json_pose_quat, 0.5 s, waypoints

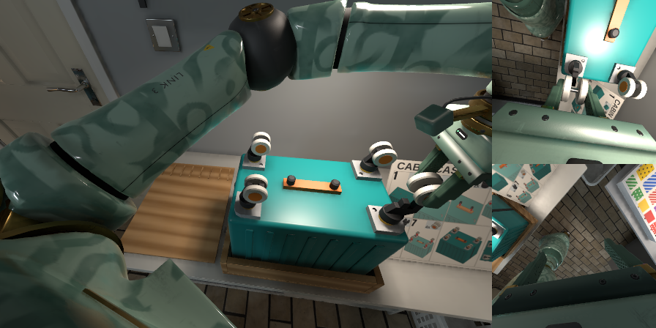R 415 -391 501, 0 0 -100, 0 -100 0, 110. L 479 -60 369, 0 0 -100, 88 48 0, 37. Base. Head 38 45. Camera 143 50 625, 56 43 -71, 61 -79 0
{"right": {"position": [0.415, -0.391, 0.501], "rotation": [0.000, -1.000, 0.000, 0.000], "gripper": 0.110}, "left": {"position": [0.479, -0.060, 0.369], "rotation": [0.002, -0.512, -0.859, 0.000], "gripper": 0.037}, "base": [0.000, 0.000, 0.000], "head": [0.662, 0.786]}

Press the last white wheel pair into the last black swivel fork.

{"right": {"position": [0.415, -0.391, 0.500]}, "left": {"position": [0.478, -0.057, 0.329], "gripper": 0.000}}
